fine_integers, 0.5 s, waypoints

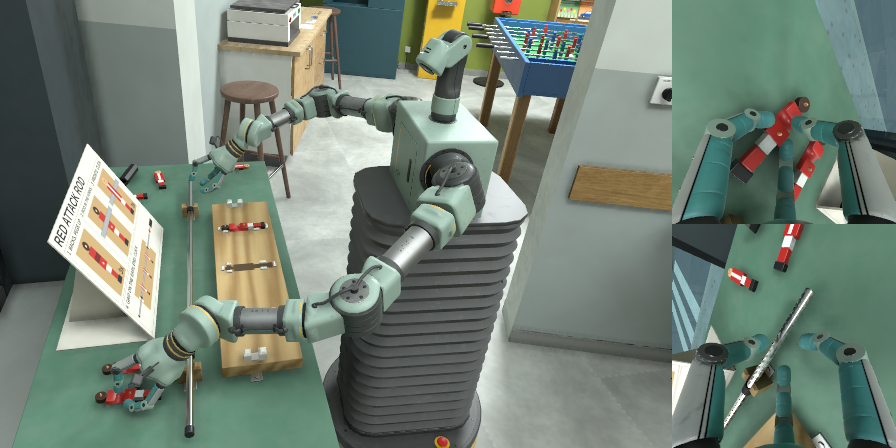R 654 -382 877, 70 6 -71, -71 -6 -70, 41, tips 0 -29 146, 25 14 147, -25 14 147. L 739 425 839, 68 0 -73, 73 0 68, 26, tips 0 18 143, 21 -9 144, -21 -9 145. Base. Camera 485 1179 1695, -15 -84 -53, -99 14 6
65425,-38154,87672,-18262,16803,-6937,4136,0,-2883,14642,2501,1398,14684,-2479,1416,14661,73925,42484,83907,17894,17799,6988,2607,0,1789,14337,2053,-861,14448,-2116,-892,14472,0,0,0

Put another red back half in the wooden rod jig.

65422,-38162,87668,-18267,16805,-6944,4167,0,-2897,14701,2539,1406,14694,-2540,1406,14693,72373,42347,89981,17890,17797,6991,1141,0,1836,14334,1307,-732,14208,-1326,-743,14193,-3,20,2
